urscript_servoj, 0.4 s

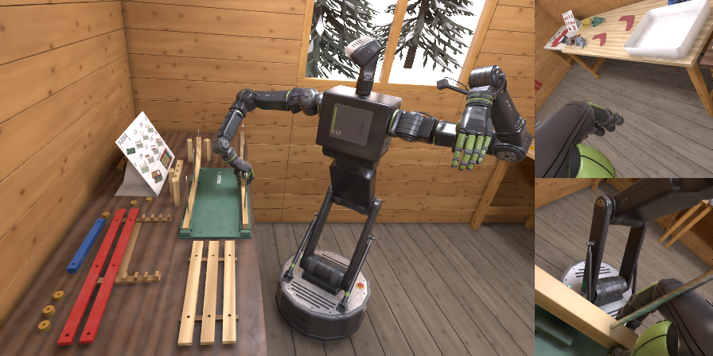R joints 41 81 -71 95 113 -82 -124, 257 -407 57, -4 -1 -100, -64 77 1, 17, tips 15 30 124, 23 62 125, 6 62 125, -10 43 56, -22 42 51. L joints 119 82 -69 114 89 -106 39, 360 399 489, 1 0 -100, -99 -17 -1, 96, tips 15 12 123, 21 -106 124, 4 -106 125, -13 -107 122, -28 -104 102. Torso joints 465. Base. Camera 1340 408 831, -74 -47 -48, -56 82 7
servoj([0.7131, 1.4065, -1.2398, 1.6656, 1.9688, -1.4254, -2.1606]) # right
rq_move(211) # right
set_thumb([0.015, 0.030, 0.124]) # right
set_index([0.023, 0.062, 0.125]) # right
set_middle([0.006, 0.062, 0.125]) # right
set_ring([-0.010, 0.043, 0.056]) # right
set_little([-0.022, 0.042, 0.051]) # right
servoj([2.0747, 1.4373, -1.1958, 1.9930, 1.5577, -1.8432, 0.6752]) # left
rq_move(0) # left
set_thumb([0.015, 0.012, 0.123]) # left
set_index([0.021, -0.106, 0.124]) # left
set_middle([0.004, -0.106, 0.125]) # left
set_ring([-0.013, -0.107, 0.122]) # left
set_little([-0.028, -0.104, 0.102]) # left
set_torso([0.465])
set_base([0.000, 0.000, 0.0000])

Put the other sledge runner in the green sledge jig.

servoj([0.7076, 1.4058, -1.2384, 1.6525, 1.9777, -1.4119, -2.1544]) # right
rq_move(250) # right
set_thumb([0.017, 0.052, 0.117]) # right
set_index([0.022, 0.052, 0.121]) # right
set_middle([0.006, 0.052, 0.120]) # right
set_little([-0.021, 0.042, 0.051]) # right
set_base([0.000, 0.000, 0.0001])
